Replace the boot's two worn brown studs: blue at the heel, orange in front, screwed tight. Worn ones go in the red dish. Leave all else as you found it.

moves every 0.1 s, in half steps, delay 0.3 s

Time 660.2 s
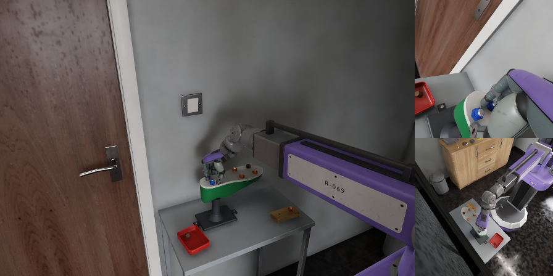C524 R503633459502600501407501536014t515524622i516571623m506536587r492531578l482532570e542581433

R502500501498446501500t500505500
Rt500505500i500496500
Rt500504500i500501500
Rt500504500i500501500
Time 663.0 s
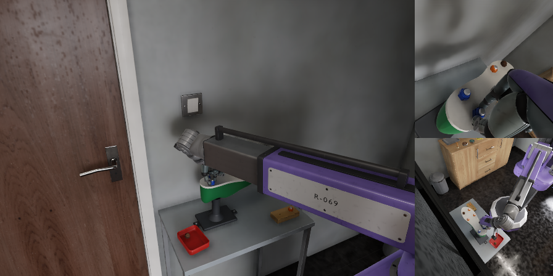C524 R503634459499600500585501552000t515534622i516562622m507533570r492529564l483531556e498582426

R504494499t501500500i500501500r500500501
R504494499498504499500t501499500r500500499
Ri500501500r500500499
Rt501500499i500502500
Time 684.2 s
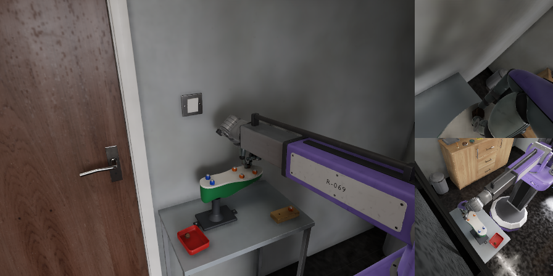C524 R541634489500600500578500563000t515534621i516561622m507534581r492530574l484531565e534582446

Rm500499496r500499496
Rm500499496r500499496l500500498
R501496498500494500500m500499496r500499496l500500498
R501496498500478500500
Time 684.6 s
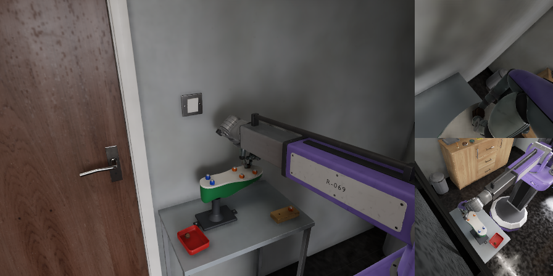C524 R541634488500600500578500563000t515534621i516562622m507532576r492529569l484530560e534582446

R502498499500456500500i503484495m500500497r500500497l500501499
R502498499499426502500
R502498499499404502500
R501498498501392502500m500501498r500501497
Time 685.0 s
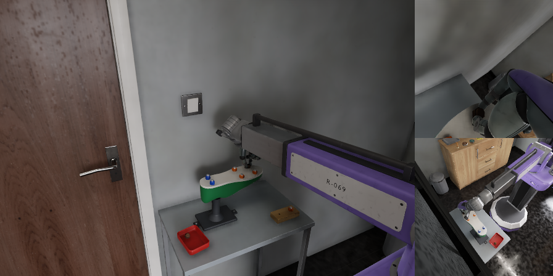C524 R541634488501600499568500574000t515534621i516562622m507532572r492528566l484530557e537582444

R501498498501390502500
R501496498501390502500
R502498499501392502500
R502498499501390502500
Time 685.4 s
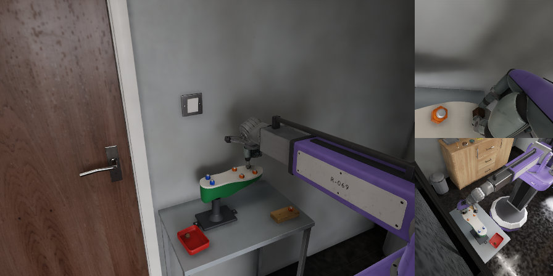C524 R541634488501600499504501600000t515534621i517562622m507533570r492529565l483531556e553582438

R502498499501390502500
R501498498499390502500
R501498498499390504500
R501498498497390503500
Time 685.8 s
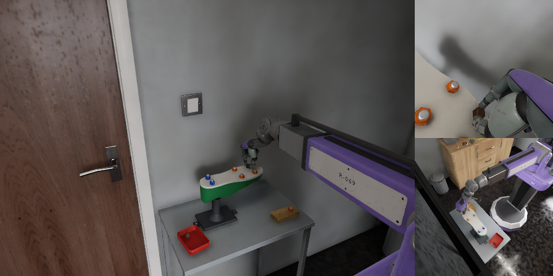C524 R541634488502600500435501576000t515534621i517562622m507533570r492529564l483531556e568582446

R501498498498392501500
R501498498498390501500
R501498498498390501500
R502498499498390499500
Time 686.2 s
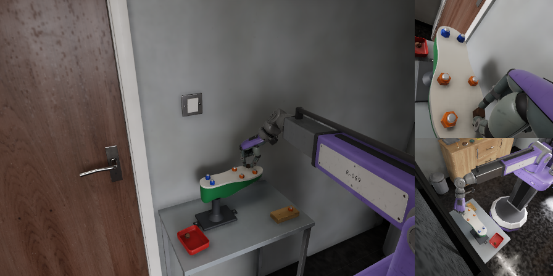C524 R541634488501600501401501510000t514534621i517562622m507533570r492529564l483531556e573582464

R501498498498406499500t502509497i501490498r500500499
R501496498498444499500t500501500i500498500r500500499l500500501
R502494499t499500500i500501500r499500500l499500500
Rt499500500r499500500l501500500
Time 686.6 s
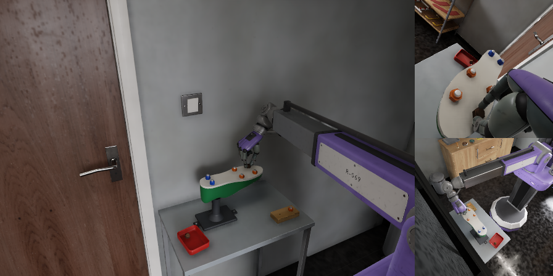C524 R541634489500600501420501440000t515533622i517561622m507533570r492529564l483531556e566582483

R502496499500500500500t499500500i500501500r501500500l501500500
Rt500499500i500501500r501500500l501500500
Rt500496500i500504500
Rt500496499
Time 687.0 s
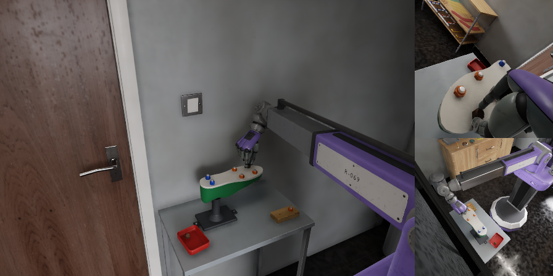C524 R541634488500600500425500434001t514532622i516563622m507533570r492529565l483531556e565582485

Rt500495499i499505500m500500504r499500503l500499504
Rt500495500i499505500m500501505r499501507l500499506
R501498498500514500500m500502511r499501505l499500506
R501496498500552500500t501498501m500501506r499500503l500501505
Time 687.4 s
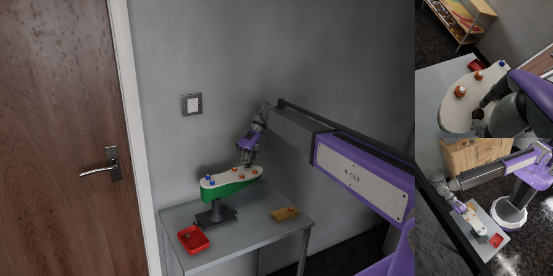C524 R541634489500600500425500434007t514528621i516567622m507533571r493529565l483531557e565582485

R502496499500586500500m500501504r500501503l500502508
R503494497500606500500m500501503r500501503
R502494499502610501500r500501503l500501506
R501494498502610501500m499501503r499501503l500501502
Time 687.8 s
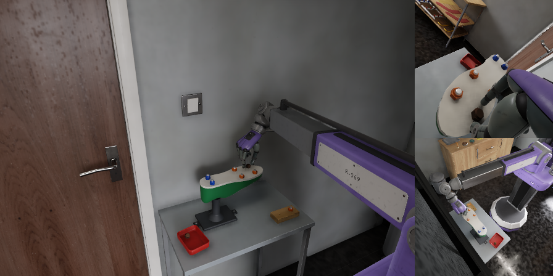C524 R541634489501600500408501460013t515524622i516571622m507534579r492530572l482531564e570582479

R501494498502612501500m499501503r499501503l500501502
R501494496504612501500m500501503l500501502
R503496497504612501500m500501503
R502498499504610501500
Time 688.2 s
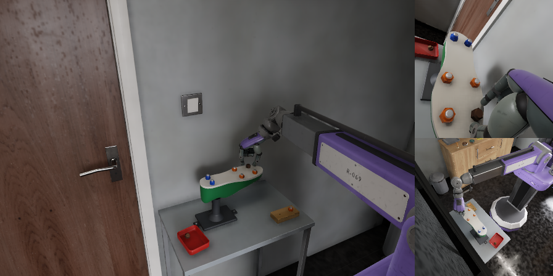C524 R541633489501600498406502534014t515524622i516571622m506535583r491531577l482532569e573581459

R501498498502610499500m500501502
R499498498502610499500
R498500499502610499500m500500501
R500502500502610499500
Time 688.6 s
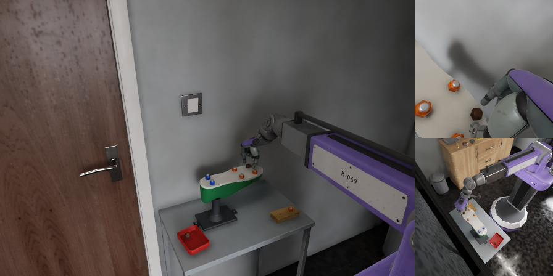C524 R541633488500600498456502590014t515524622i516571622m506536586r491532579l482532570e564581442

R500502500503612497500
R500500500503612497500
R500500500501604496500t500503500i500502501
R502500501501580498500t500506500i500499501
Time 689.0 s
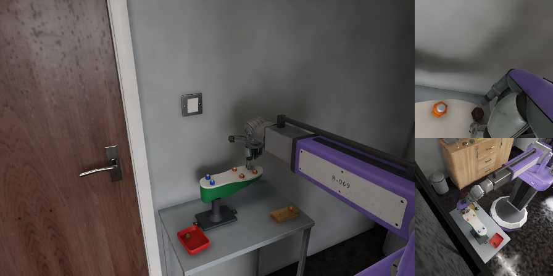C524 R541634488499600499530502595014t515524622i515571622m506536587r491532579l482532570e548581438

R502502501501552498500
R502500501499524498500t500505500i500494500
Rt500505500i500492499
R502498499t500505500i500493499
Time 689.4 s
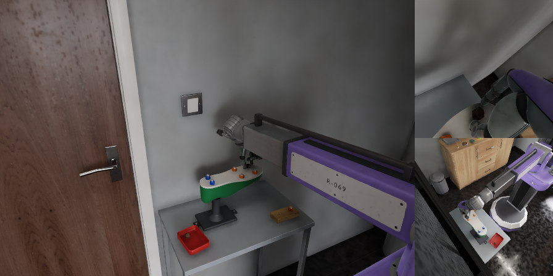C524 R541634488499600500577500564010t515529622i516571623m506536587r491532579l482532570e535582445

Rt500505500
Rt500500499i500503500
Rt500506497i500497499m500500499r500499498l501500499
Rt501513495i501490498m500498496r501499496l501499496
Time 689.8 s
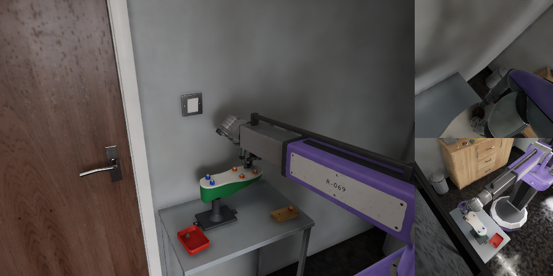C524 R541634488500600500579500562002t515533623i516564622m506536587r491532579l482532570e534582446

Rt501516494i502485497l502499496
R502498499500494500500m500498496r500499496l502499496
R502498501500480500500t502515494m500498496r500499496l502500496
R502498501500458500500t502518494i502485496m500498496r500499496l501499496
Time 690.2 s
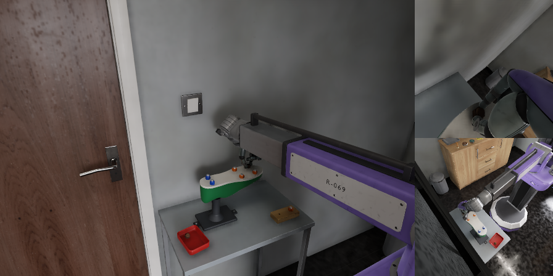C524 R541634488500600499579500562000t515535622i516563622m506535584r492531576l482532567e533582447

R502500501501428502500m500499496r500499496l501499496
R502500499501406502500m500499496r500499496l500499496
R502500499501394502500m500499496r500499496
R502500501500392500500m500499496r500499496l500500498
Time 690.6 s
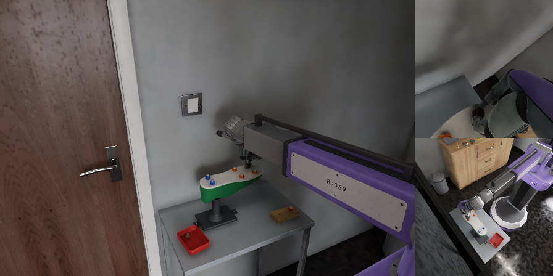C524 R541634489500600499558501581000t515534622i516562622m506533579r492530572l484531562e539582442

R502500501502390501500m501499496r500499496l501501498
R502500501501390502500
R502500501499390502500m500500497r500500496l500501499
R502500501499392502500
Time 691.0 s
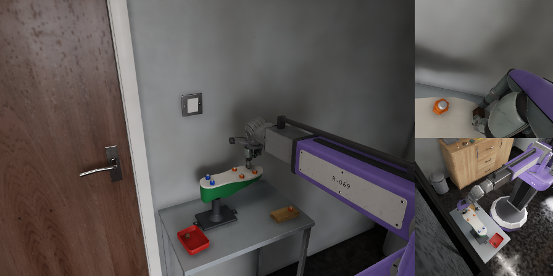C524 R541634488501600499488501599000t515535622i516563622m507532574r492528567l483530558e556582438

R502500501499390504500
R500500500499390504500m500501498r500501498
R500500500497390503500
R500500500498390501500
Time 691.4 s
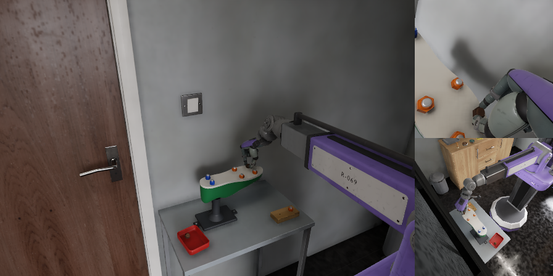C524 R541634488502600500423501564000t515535622i516563622m507532572r492528565l483531556e570582449

R500500500498390501500
R500500500498390501500
R500500500496388501500
R499500498496400499500t501511496i502490498
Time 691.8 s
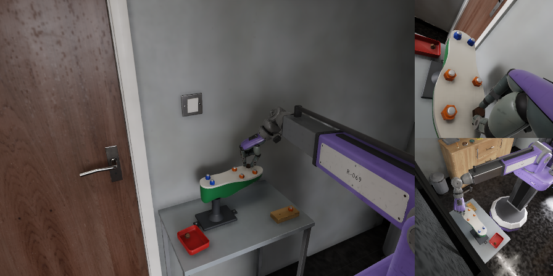C524 R541634489501600502400501494000t516535622i516563622m507533570r492529564l483531556e573582469

R499498498496440499500t500503499i500497499r500500499
R501496498498476499500t500499500i500501500r500499500
R501496498498494499500r499500500
Ri500501500r500501500
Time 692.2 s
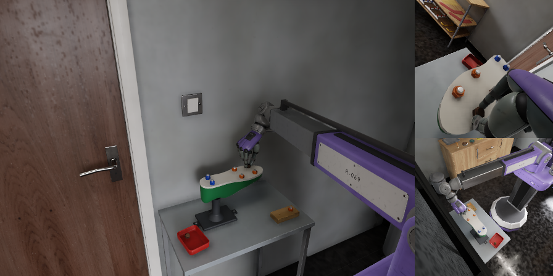C524 R541634489500600501423501436000t516534622i516563622m507533570r492529564l483531556e566582484

Rt500499499r500501500
Rt499497499i499504500r500500499
Rt499491500i499507501m500500505r500500503l500499504
Rt499491500m500501505l500500504
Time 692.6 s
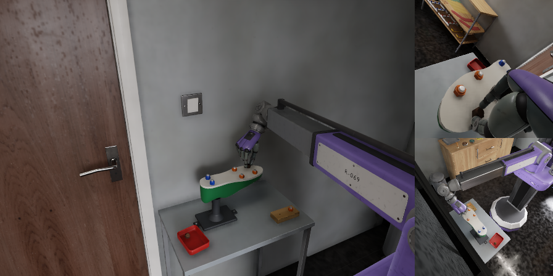C524 R541634489500600500425500434001t516533622i516565622m507533570r492529565l483531557e565582485

Rt500494500i500503500m499502511r499502510l499501507
R502498499500524500500t500498500m500501506l500500505
R502496499500564500500m500501504r499501507l500501508
R503494497500598500500m500501503r500501504l500501507
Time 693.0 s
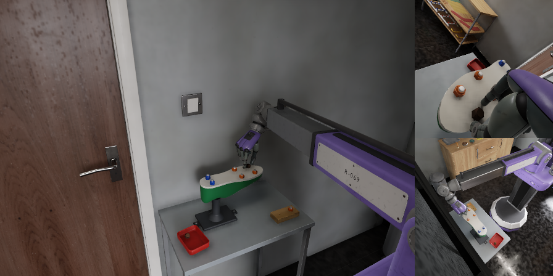C524 R541634489500600500425500434013t515524622i515571623m507533576r492530570l482531561e565582485

R503492497502610501500
R501494496502612501500m500501503
R501494498502614501500m500501503
R501494498502614501500m500501503
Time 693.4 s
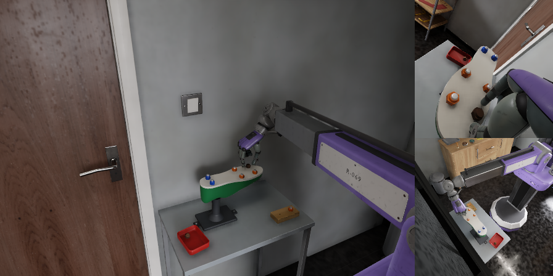C524 R541633489501600499401501484014t515524622i515571623m507535582r492531578l482532569e572581472

R502496499504614501500m499501503
R503498497504612501500
R501498496502612501500l500500501
R499498498502612499500
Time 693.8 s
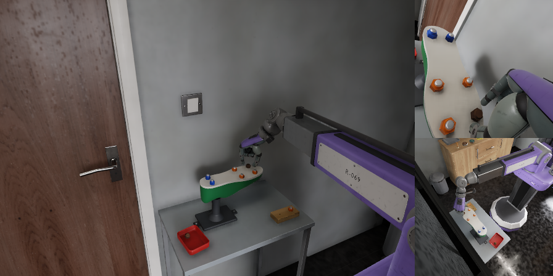C524 R541633489501600498419502558015t515524622i515571623m507536585r492532578l482532570e571581452

R498498499502612499500
R500500500504612499500
R502500501503614497500
R500502500501614496500
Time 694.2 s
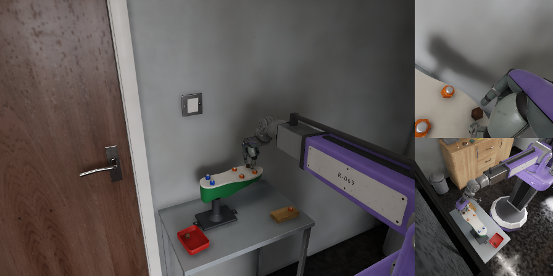C524 R541633488499600498482502598015t515524622i515571623m506536586r492532578l482532570e559581439

R499500502501614496500
R500502500501598496500t500504500
R502500501501574496500t500505500i500498500
R502502499501544498500t500505500
